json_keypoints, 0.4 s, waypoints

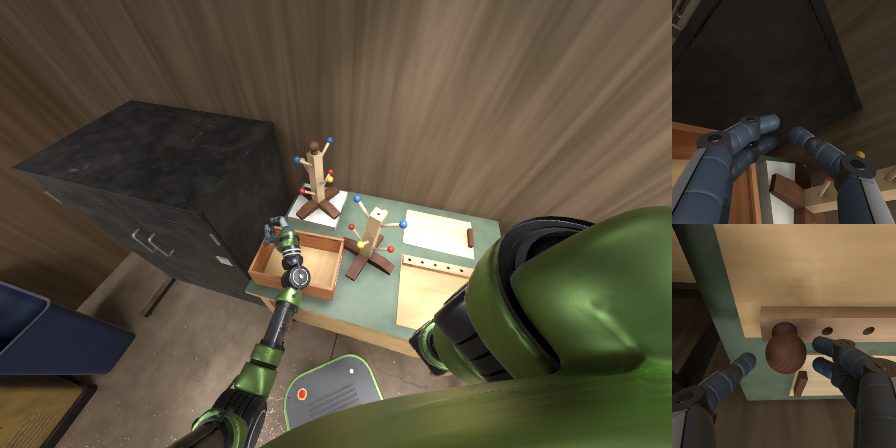R 224 -736 77, 37 -20 -91, 48 88 0, 55, tips 0 -37 145, 12 36 146, -12 36 147. L 639 15 227, 93 31 -21, 36 -59 72, 10, tips 0 14 145, 12 -13 147, -12 -14 147. Camera 101 -29 882, 56 -21 -80, -36 -93 0
{"right": {"points": [179.0, -711.6, 185.7, 205.6, -768.9, 76.9, 241.5, -702.6, 76.9], "thumb": [0.0, -36.7, 145.5], "index": [11.5, 35.8, 146.3], "middle": [-11.5, 35.8, 146.8]}, "left": {"points": [528.1, -21.6, 252.7, 644.8, 6.6, 238.2, 633.9, 24.4, 216.4], "thumb": [0.0, 14.0, 145.1], "index": [11.5, -12.9, 146.8], "middle": [-11.5, -13.7, 146.8]}}

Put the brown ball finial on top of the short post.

{"right": {"points": [180.7, -711.8, 181.2, 208.2, -766.1, 72.4, 240.6, -706.8, 72.0], "thumb": [0.0, -32.2, 145.4], "index": [11.5, 31.3, 146.3], "middle": [-11.5, 31.3, 146.8]}, "left": {"points": [527.7, -21.4, 252.5, 644.5, 6.8, 238.2, 633.4, 24.8, 216.0], "thumb": [0.0, 14.2, 145.2], "index": [11.5, -12.8, 146.2], "middle": [-11.5, -13.8, 147.0]}}
